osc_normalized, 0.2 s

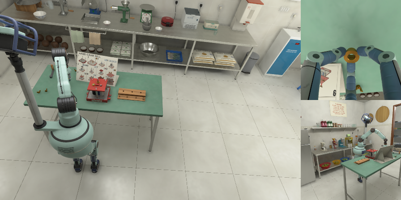R 523 173 78, 0 0 -100, 67 75 0, 24, tips 0 -19 146, 18 11 146, -17 10 146. Base. Camera -977 -458 1437, 68 -11 -73, -3 -99 11

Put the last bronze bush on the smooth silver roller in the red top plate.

[-0.107, -0.260, 0.149, 0.001, -0.001, 0.070, 0.88, 0.000, 0.019, -0.013, -0.019, -0.013, -0.019, 0.025, -0.013, -0.019, 0.000, 0.000, 0.000]
